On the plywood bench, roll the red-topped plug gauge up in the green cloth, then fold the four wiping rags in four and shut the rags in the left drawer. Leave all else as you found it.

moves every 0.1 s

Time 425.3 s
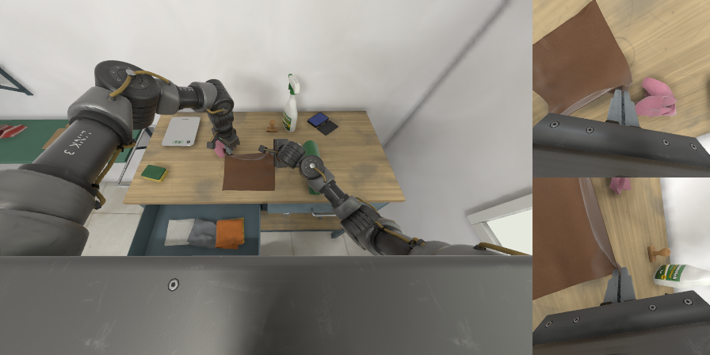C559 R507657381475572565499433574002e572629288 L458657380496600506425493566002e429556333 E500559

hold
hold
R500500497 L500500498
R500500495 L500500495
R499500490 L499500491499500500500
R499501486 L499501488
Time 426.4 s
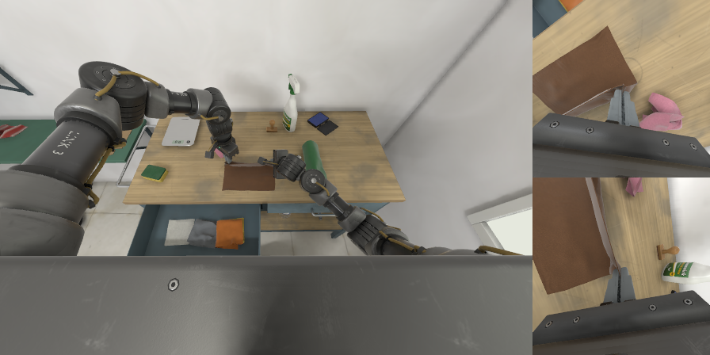C559 R507660368475572564499433574002e577632281 L458660369496600503425495566002e423556333 E500559

R500511481499500500500 L499511482498500500500
R500512482 L499513483498500500500
R500513482499500500500 L500513484498500500500
R500512483 L500513484
R499512484499500500500 L500512485499501501500
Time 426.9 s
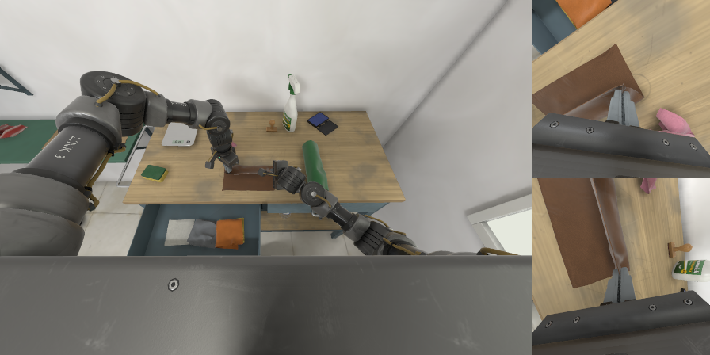C559 R507665360475573564499434575002e581633277 L457666361496600500425497566002e420559332 E500559

R500511485499500500500 L500512486
R500511486498500499500 L500511487499502500500
R500510486 L500511488499502500500
R500510487498500499500 L500511488498502500500
R501511487 L500511488
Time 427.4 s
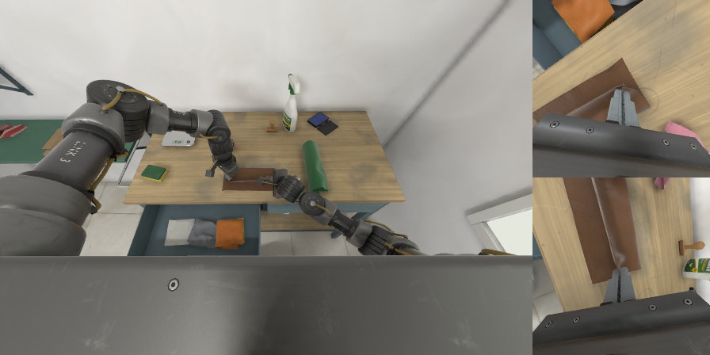C559 R507671352476575562498436577002e583634274 L457672354496600498427498568002e420563331 E500559

R501511487498501500500 L500511488499502500500
R500510489498501500500 L500510490
R500508491 L500509491499502500500
R500506494499500499500 L500507494
R500504496 L500505496
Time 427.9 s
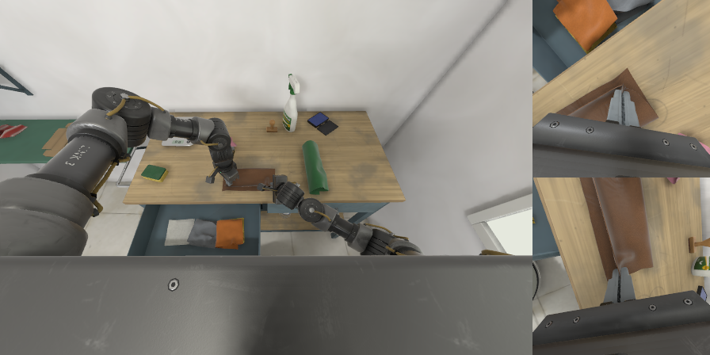C559 R507675348477577560499438578002e585635272 L458677350496600497428499570002e420567330 E500559

R500502498499500500500
hold
hold
hold
L500501500
hold
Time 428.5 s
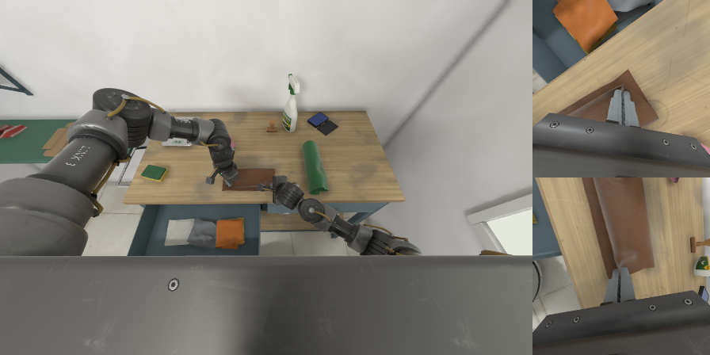C559 R507676347477577560499439579002e584635271 L458677349496600497428499570002e419567330 E500559

L500502500
R500499500501500500510 L500502500500500501510
R500499499501500500507 L500502500500500501507
R501498499502500500515 L500501500500500500513
R500497498502500500500
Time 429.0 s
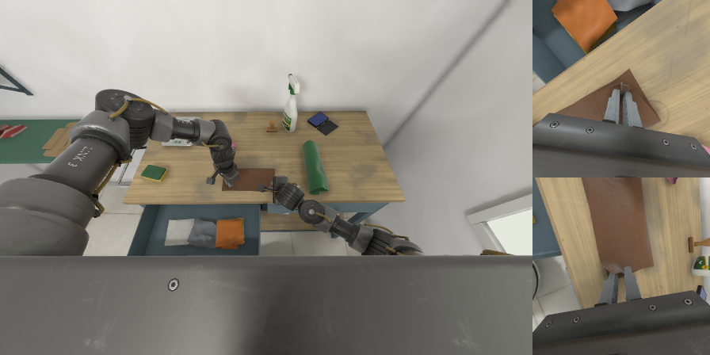C559 R507675347477576561499437578013e585635272 L458678350495600497428499570008e420568330 E500559

R500497498502500500500 L500500500500500500514
R500498496
R501498494 L500500500500500500506
R501499489 L500499499
R501500486 L500499499500500500505
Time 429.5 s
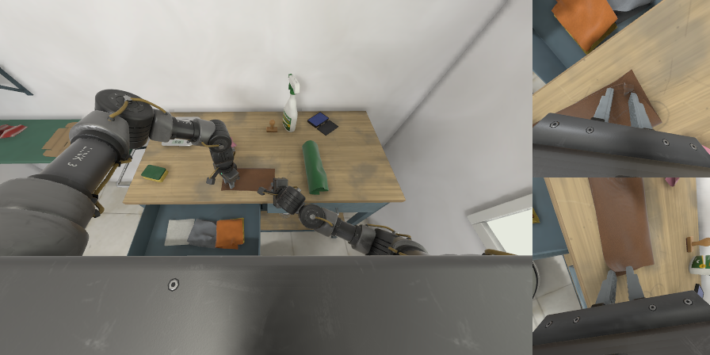C559 R507674344477575562499436577019e587634272 L457678349495600497428499570033e420568330 E500559

R502499485 L500498500
R503496485 L500496500
R505488486 L501489500
R507480488 L501483500
R509474491 L502479500
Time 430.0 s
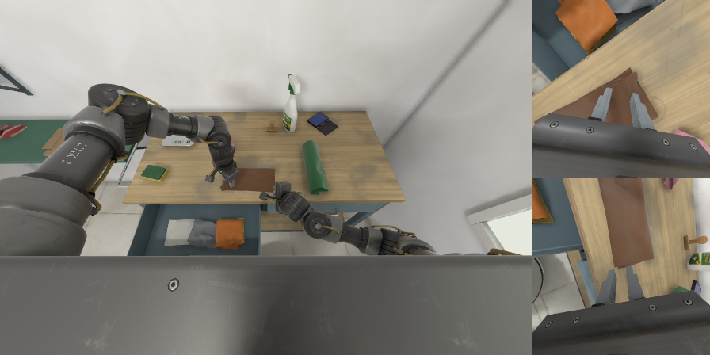C559 R509670337476575562499436577019e592632272 L458674350495600497428499570033e419565331 E500559

R511472494 L503480500500499500506
R512473498501499501500 L508482502502494499500e499486502
R514474503501498502500e504510471 L513485504503488498500
R514478504501497503500e490520448 L516488506504485497500
R515481504502497504500e474524439 L516491506504483497506
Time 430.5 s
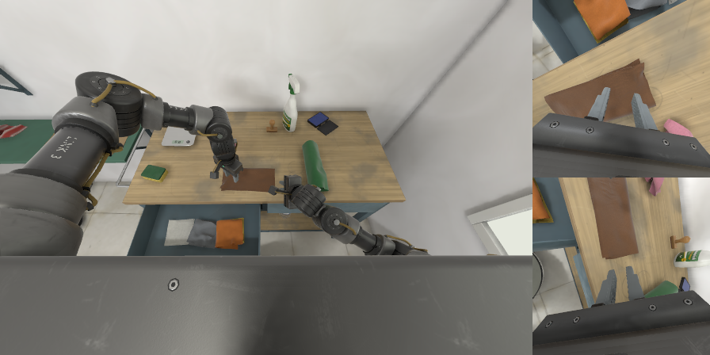C559 R516656337472573562498435576019e594635263 L463665351498600501418498557044e418560331 E500559

R514484504502497504500e462521448 L515494504504484497500
R514487505502498503500e456516463 L514496504504485497500
R514489505501498502500e462509485 L513497505504487497500
R513488504501497503500e477502509 L513499505504486498500
R514485504501496503500e500497528 L514499505504486498500
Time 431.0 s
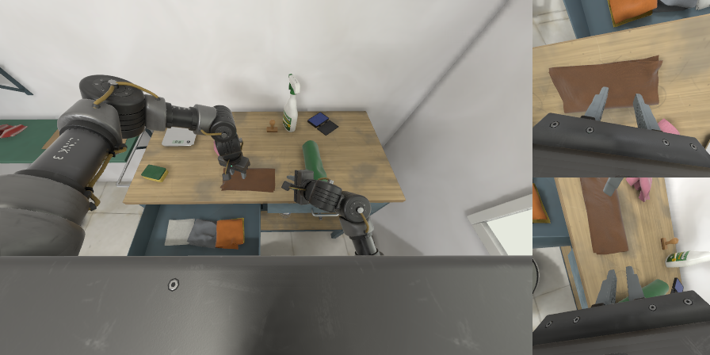C559 R523649339465569563499433574019e578641249 L470663354502600508406499534045e420561332 E500559

R516484506501495504500e527490537 L515500504504485499509
R518482508501495505500e551482539 L517501504505483499500
R519479509502494506500e561477534 L517504503505482499500
R517480508502493506500e557476524 L516505503504483499500
R514483508502494505500e545478515 L513504503503487499500
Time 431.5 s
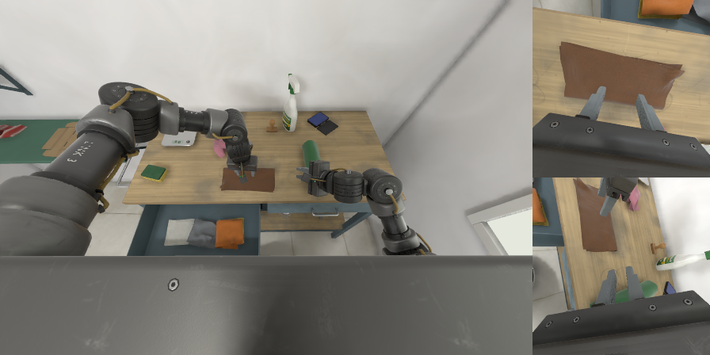C559 R530640342455564562499430572019e598633264 L477664355501599515400499508054e426565332 E500559

R509486506501495504500e531484509 L508504502503491500500
R505491504501497503500e519489504 L504503500502494500500
R502496501
L500500500
hold
hold
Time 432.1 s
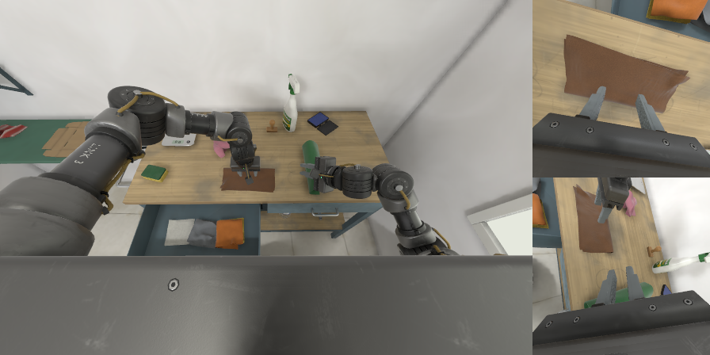C559 R533637344449561560499429571019e607628267 L480666356499598517400500499054e429567332 E500559

L500502500
L500504500
L500509500
L499513500500501500500
L499517500500502500500
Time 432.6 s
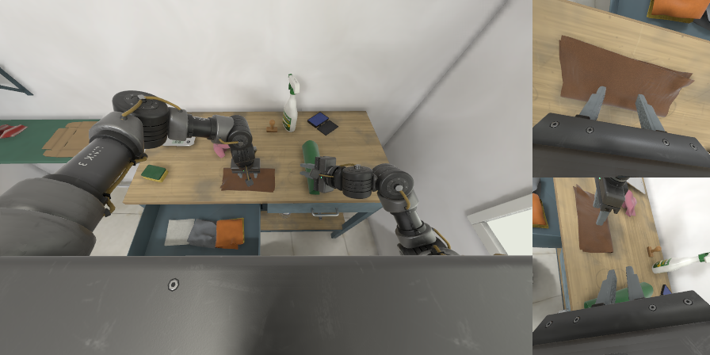C559 R533637344449561560499429571019e607628267 L480669356499599517400500499054e429569331 E500559

L499518501
L499518500500501500500
L499516500500501500500
L500511500
L500507500
